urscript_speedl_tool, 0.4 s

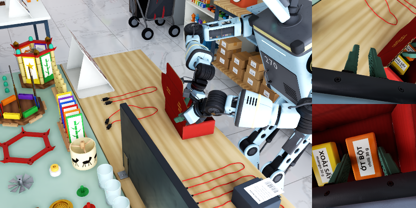R 157 943 1343, -34 94 -10, -29 0 96, 54. L 104 816 1108, -55 67 49, 61 -7 79, 20. Base. Camera 987, 1 56 83, 100 -1 0

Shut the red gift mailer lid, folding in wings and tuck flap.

speedl(in_tool([0.000, 0.000, 0.000, 0.00, 0.00, 0.00]), a=5) # right
rq_move(154) # right
speedl(in_tool([-0.008, 0.022, -0.011, 0.03, 0.02, 0.03]), a=5) # left
rq_move(208) # left
set_base([0.000, 0.000, 0.000])
